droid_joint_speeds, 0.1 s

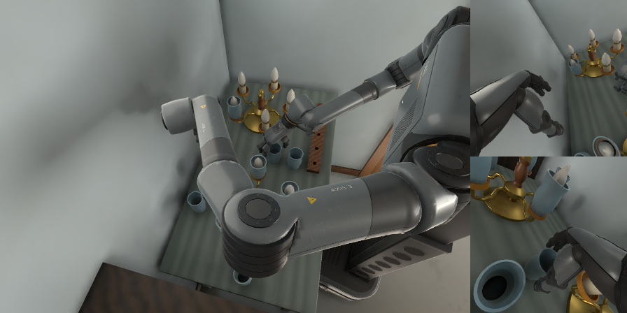R joints 6 34 -50 106 21 -46 8, 448 -60 85, 0 -1 -100, 69 72 0, 76, tips 16 1 124, 28 93 125, 6 93 125, -13 41 67. L joints 88 68 -94 102 102 -35 -4, 630 137 364, 0 0 -100, -62 78 0, 76, tips 16 0 124, 28 -93 125, 6 -93 125, -13 -40 67. Torso joints 849. Base. Camera 252 499 1018, 30 -42 -86, -89 -46 -8

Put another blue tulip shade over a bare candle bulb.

[0.00, -0.01, 0.00, -0.02, 0.01, 0.01, -0.01, 0.21, 0.000, 0.000, 0.000, 0.000, 0.000, 0.000, 0.000, 0.000, 0.000, 0.000, 0.000, 0.000, 0.00, -0.01, 0.00, -0.01, 0.00, 0.00, 0.00, 0.21, 0.000, 0.000, 0.000, 0.000, 0.000, 0.000, 0.000, 0.000, 0.000, 0.000, 0.000, 0.000, 0.000, 0.000, 0.000, 0.00]
